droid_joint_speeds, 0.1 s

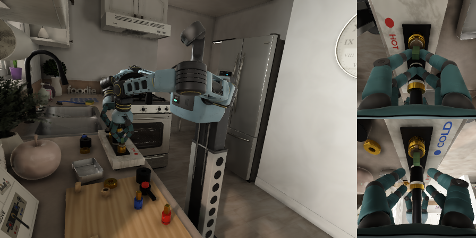R joints 112 68 -118 119 -59 52 40, 425 -145 133, 4 60 -80, -100 6 -1, 38, tips 19 -27 131, 19 27 131, -19 27 131, -19 -27 131. L joints 105 27 -108 104 -75 65 68, 433 14 107, -1 -21 -98, 100 -6 0, 6, tips 19 10 130, 19 -12 131, -19 -5 128, -19 6 128. Torso joints 753. Base. Camera 677 818 412, -54 -81 -24, -84 53 9

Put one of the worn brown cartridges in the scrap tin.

[0.00, -0.01, 0.00, -0.01, 0.00, 0.00, 0.00, 0.66, 0.000, 0.000, 0.000, 0.000, 0.000, 0.000, 0.000, 0.000, 0.000, 0.000, 0.000, 0.000, 0.05, 0.07, 0.10, -0.25, 0.17, 0.22, -0.31, 1.00, 0.000, 0.000, 0.000, 0.000, 0.000, 0.000, 0.000, 0.000, 0.000, 0.000, 0.000, 0.000, 0.000, 0.000, 0.000, 0.00]
